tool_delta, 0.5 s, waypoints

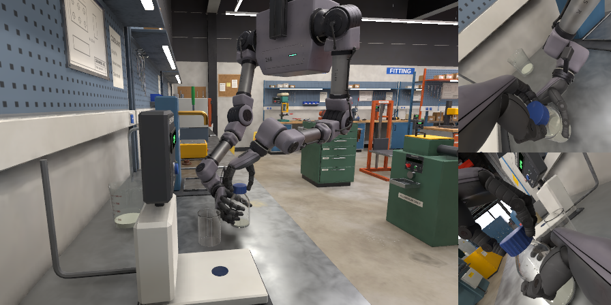R 51 348 897, 84 28 -46, -47 -2 -88, 48, tips 15 11 124, 23 73 125, 5 76 124, -14 81 121, -35 82 108. L 37 276 910, 0 100 1, 100 0 -4, 43, tips 15 -18 124, 23 -75 126, 5 -76 126, -13 -74 122, -34 -75 110. Base. Camera 414, 0 17 99, 100 0 0

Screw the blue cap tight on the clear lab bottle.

R500501500500500500485t502539491i500480495m501485494r500493499l491494501 L498499500500499591481t503463488i499519495m500511497r500504500l501505500 B500500500
